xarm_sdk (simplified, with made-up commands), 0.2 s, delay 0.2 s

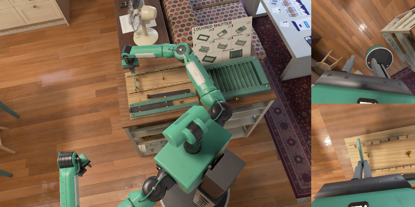R 765 -239 120, 1 2 -100, -62 -79 -2, 6. L 424 422 268, 0 0 -100, -1 -100 0, 52. Base. Camera -121 289 1504, 38 -28 -88, -73 -67 -10
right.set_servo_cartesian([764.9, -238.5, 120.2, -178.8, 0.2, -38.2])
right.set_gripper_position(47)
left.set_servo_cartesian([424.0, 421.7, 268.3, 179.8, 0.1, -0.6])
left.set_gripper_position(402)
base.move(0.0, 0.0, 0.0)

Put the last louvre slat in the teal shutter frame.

right.set_servo_cartesian([681.3, -309.1, 125.1, -172.3, 0.5, -38.1])
right.set_gripper_position(0)
left.set_servo_cartesian([423.9, 420.4, 268.9, 179.9, 0.1, -0.6])
